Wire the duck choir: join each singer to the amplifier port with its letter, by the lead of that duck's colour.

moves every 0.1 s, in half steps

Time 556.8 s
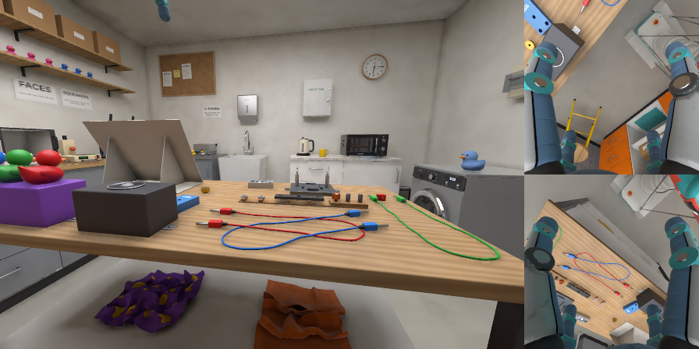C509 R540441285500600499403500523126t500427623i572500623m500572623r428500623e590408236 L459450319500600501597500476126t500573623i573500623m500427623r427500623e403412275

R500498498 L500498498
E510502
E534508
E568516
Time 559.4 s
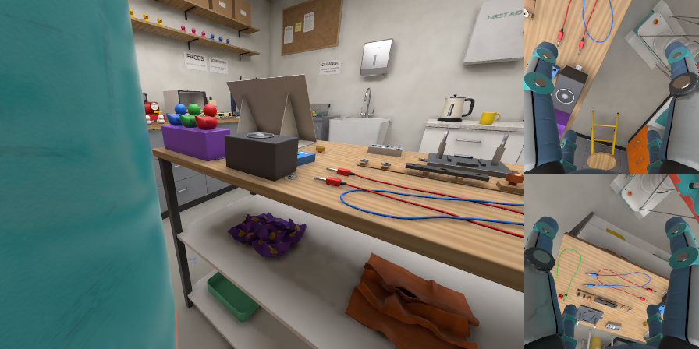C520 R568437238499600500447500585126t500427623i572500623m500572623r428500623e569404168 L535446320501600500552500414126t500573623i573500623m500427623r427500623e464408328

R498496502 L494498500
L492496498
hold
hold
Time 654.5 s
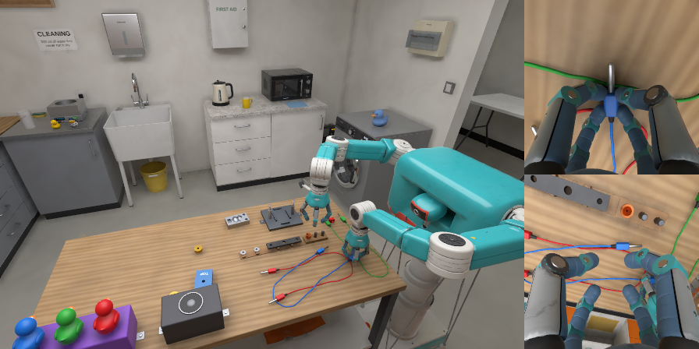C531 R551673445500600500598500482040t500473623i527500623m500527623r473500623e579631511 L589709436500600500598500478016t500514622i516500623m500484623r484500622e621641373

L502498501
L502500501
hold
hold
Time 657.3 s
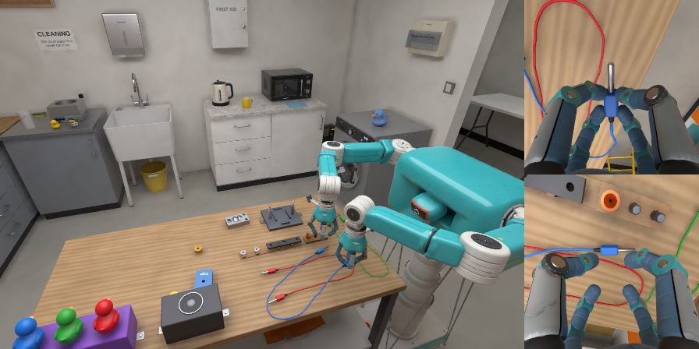C531 R559690445500600500598500481040t500473623i527500623m500527623r473500623e577640516 L573686409500600500598500478016t500514622i516500623m500484623r484500622e628630360

Li459499460m501542459r539499463
Li459499460m501542459r539499463
Li459499460m501542459r539499463
Li459499460m501542459r539499463
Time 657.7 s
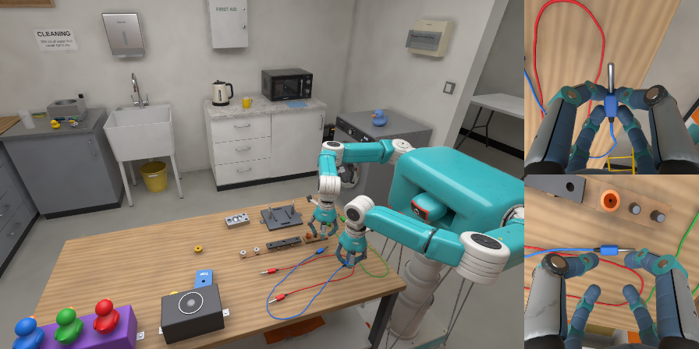C531 R559690445500600500598500481040t500473623i527500623m500527623r473500623e577640516 L573686409500600500598500478016t500514622i516500623m500484623r484500622e628630360

R501510498 Li459499460m501542458r539498462
R502536494 Li459498460m501542458r539498462
R502556492 Li459498460m501542458r539498462
R501562490 Li459498460m501542458r539498462
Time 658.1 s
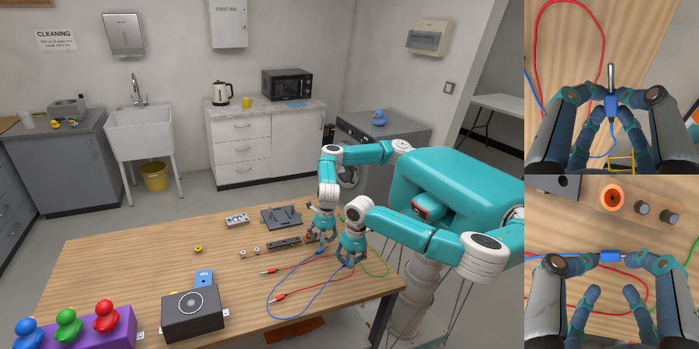C531 R559698444500600500598500481040t500473623i527500623m500527623r473500623e577644515 L573686409500600500598500478016t500514622i516500623m500484623r484500622e628630360

R502554492 Li459498460m501542458r539498462
R503540497 Li459498460m501542458r539498462
R502530501 Li459498460m501542458r539498462
R500526500 Li459498460m501542458r539498462
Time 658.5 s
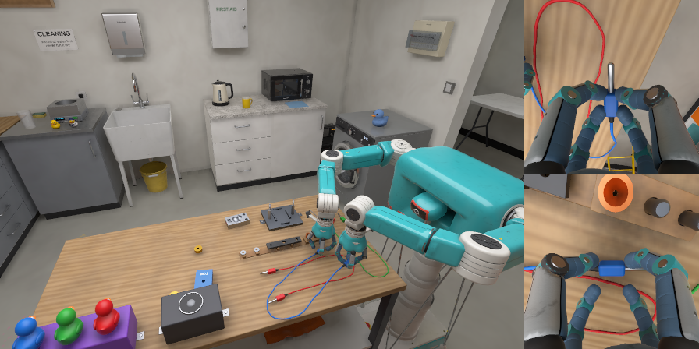C531 R560708443500600500598500481040t500473623i527500623m500527623r473500623e577649514 L573686409500600500598500478016t500514622i516500623m500484623r484500622e628630360

R502520501 Li459498460m501542458r539498462
Li459498460m501542458r539498462
R502498501 Li459498460m501542458r539498462
Li459498460m501542458r539498462
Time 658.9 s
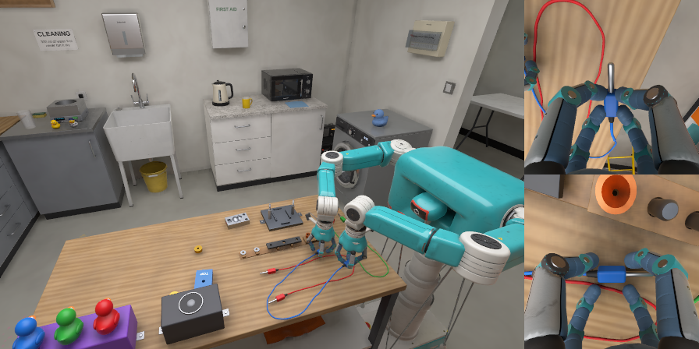C531 R560710443500600500598500481040t500473623i527500623m500527623r473500623e577651513 L573686409500600500598500478016t500514622i516500623m500484623r484500622e628630360

Lt500472478i459498460m501542458r539498462
Rt500508500i492500500m500491500r509500500 Li459498460m501542458r539498462
Rt500512500i488500500m500488500r512500500 Li459498460m501542458r539498462
R502498501502500501500t500512500i488500500m500487500r512500500 Li459498460m501542458r539498463
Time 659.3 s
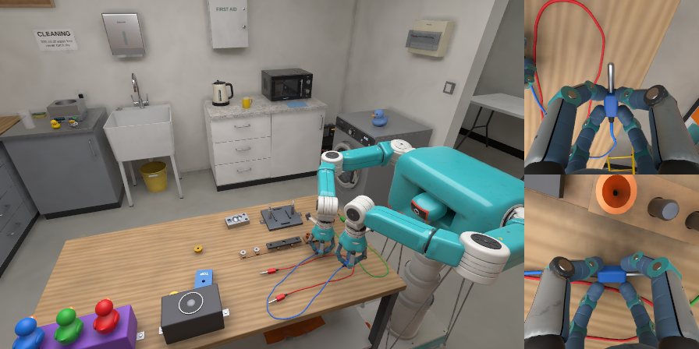C531 R560710443500600500598500481025t500481623i520500624m500520624r480500624e577651513 L573686409500600500598500478016t500514622i516500623m500484623r484500622e628630360

Rm500493499r507500499 Lt500472479i459498460m501542458r539498462
Rt500509495i486500493m500485492r515500492 Li459498460m501542458r539498462
Rt500522485i469500477m500469477r532500477 Li459498460m501542458r539498462
Rt500531474i459500460m500459460r542500460 Li459498460m501542458r539498463
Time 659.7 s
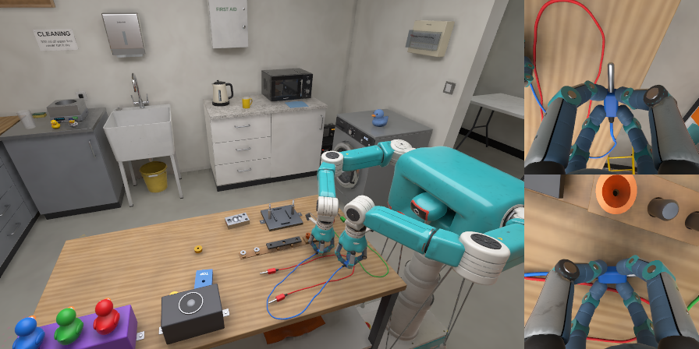C531 R560710443500600501598500481018t500485622i516500623m500516623r484500623e578651513 L573686409500600500598500478017t500514622i516500623m500484623r484500622e628630360

Li459498460m501542458r539498463
Li459498460m501542458r539498463
Rt500528477i461500462 Li459498460m501542458r539498462
R502498501t500528478 Li459498460m501542458r539498462
Li459498460m501542458r539498462
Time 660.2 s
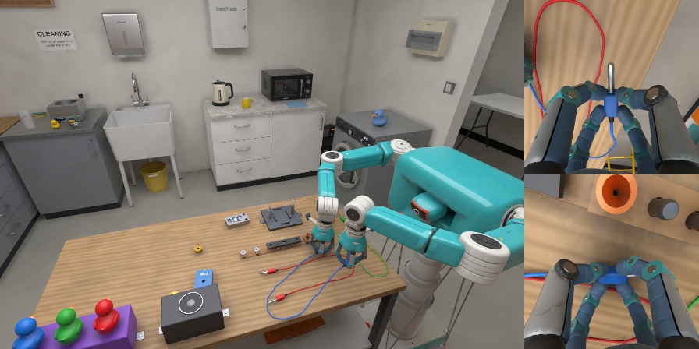C531 R560710443500600501598500481017t500486621i516500622m500516623r484500622e578651513 L573686409500600500598500478016t500514622i516500623m500484623r484500622e628630360

R502500501 Li459498459m501542457r539498462
Li459498459m501542457r539498462
Li459498459m501542457r539498462
Li459498459m501542457r539498462
Li459498459m501542457r539498462
Li459498459m501542457r539498462
Li459498459m501542457r539498462
